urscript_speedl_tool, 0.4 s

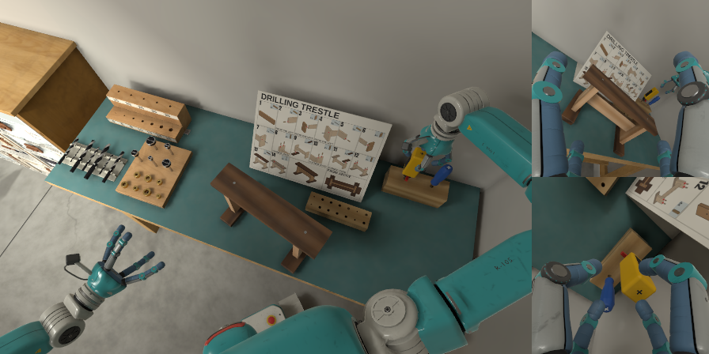R 371 750 409, -1 100 0, 44 0 90, 54, tips 0 -34 123, 34 0 123, 0 33 123, -34 0 123. L -350 716 171, 62 8 78, 4 -100 7, 126, tips 0 73 123, 73 0 123, 0 -73 123, -73 0 123. Base. Camera 1025, -6 90 44, 100 7 0

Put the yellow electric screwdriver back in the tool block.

speedl(in_tool([0.019, -0.127, -0.022, 0.00, 0.00, 0.00]), a=5) # right
rq_move(145) # right
set_thumb([0.000, 0.000, 0.000]) # right
set_index([0.000, 0.000, 0.000]) # right
set_middle([0.000, 0.000, 0.000]) # right
set_ring([0.000, 0.000, 0.000]) # right
speedl(in_tool([0.000, 0.000, 0.000, 0.00, 0.00, 0.00]), a=5) # left
rq_move(0) # left
set_thumb([0.000, 0.000, 0.000]) # left
set_index([0.000, 0.000, 0.000]) # left
set_middle([0.000, 0.000, 0.000]) # left
set_ring([0.000, 0.000, 0.000]) # left
set_base([0.000, 0.000, 0.000])
